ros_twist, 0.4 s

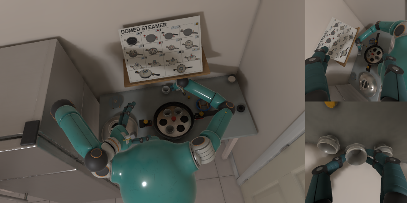R 603 -212 919, 50 7 -86, -30 95 -10, 44, tips 0 -31 145, 12 30 147, -12 30 147. L 103 10 1434, 70 -56 -45, -67 -29 -68, 126, tips 0 75 145, 12 -74 147, -12 -74 147. Base. Camera -279 -93 2178, 53 5 -85, -11 -99 -12

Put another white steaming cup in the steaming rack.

right_twist: {linear: {x: -0.187, y: 0.007, z: 0.143}, angular: {x: -0.51, y: -0.11, z: 1.22}}
right_gripper: {position: 0.029}
right_thumb: {thumb_x: 0.000, thumb_y: 0.000, thumb_z: 0.000}
right_index: {index_x: 0.000, index_y: 0.000, index_z: 0.000}
right_middle: {middle_x: 0.000, middle_y: 0.000, middle_z: 0.000}
left_twist: {linear: {x: 0.000, y: 0.000, z: 0.000}, angular: {x: 0.00, y: 0.00, z: 0.00}}
left_gripper: {position: 0.126}
left_thumb: {thumb_x: 0.000, thumb_y: 0.000, thumb_z: 0.000}
left_index: {index_x: 0.000, index_y: 0.000, index_z: 0.000}
left_middle: {middle_x: 0.000, middle_y: 0.000, middle_z: 0.000}
cmd_vel: {linear: {x: 0.000, y: 0.000}, angular: {z: 0.000}}
